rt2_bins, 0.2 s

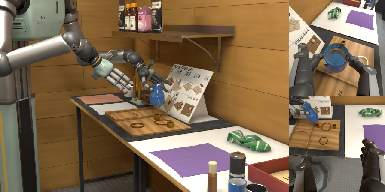R 550 -98 1055, 44 55 -71, 79 -62 1, 126, tips 0 -75 145, 23 74 147, 0 74 147, -23 74 147. L 600 252 979, 70 -38 -61, -48 -88 0, 49, tips 0 32 144, 23 -84 143, 0 -34 146, -23 -77 145. Base. Camera 1241 -1574 1333, -36 91 -20, 93 36 -1

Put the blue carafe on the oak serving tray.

0 128 128 128 128 128 128 0 128 128 128 128 128 128 128 128 128 128 128 128 145 108 108 128 128 116 186 128 128 128 128 128 128 128 128 128 128 128 128 128 128 128
